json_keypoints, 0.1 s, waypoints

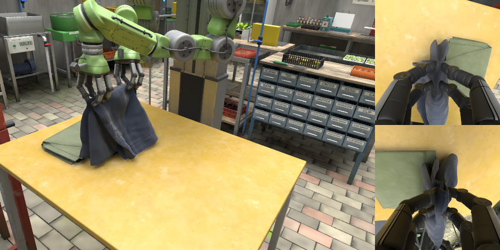R 328 -41 221, 25 26 -93, -24 95 20, 3, tips 19 1 145, 18 20 145, -18 9 148, -18 -8 147. L 515 -2 232, 3 1 -100, 19 -98 0, 3, tips 18 11 145, 18 -8 146, -18 -11 144, -18 8 145. Base. Camera 1065 691 593, -76 -47 -45, -56 83 7
{"right": {"points": [298.8, -72.2, 332.8, 331.1, -52.6, 218.4, 325.4, -30.3, 223.0], "thumb": [19.1, 1.0, 145.2], "index": [18.4, 20.4, 145.3], "middle": [-18.4, 9.4, 147.7], "ring": [-18.4, -7.7, 147.0]}, "left": {"points": [511.7, -3.0, 351.9, 517.4, -13.6, 231.9, 513.1, 9.0, 231.9], "thumb": [18.0, 10.6, 145.3], "index": [18.4, -8.4, 146.5], "middle": [-18.4, -11.5, 144.3], "ring": [-18.4, 7.8, 145.2]}, "base": [0.0, 0.0, 0.000]}

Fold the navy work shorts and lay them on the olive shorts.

{"right": {"points": [302.4, -87.5, 328.2, 334.4, -66.2, 214.0, 329.5, -47.2, 218.0], "thumb": [18.2, 28.6, 125.4], "index": [18.4, -20.2, 121.7], "middle": [-18.4, -35.3, 114.0], "ring": [-18.4, 34.7, 114.2]}, "left": {"points": [516.6, -18.2, 347.9, 521.7, -28.1, 228.0, 517.8, -7.8, 227.9], "thumb": [18.4, -16.6, 129.1], "index": [18.4, 32.2, 116.0], "middle": [-18.4, 24.8, 120.5], "ring": [-18.4, -30.5, 117.5]}, "base": [0.0, 0.4, 0.000]}
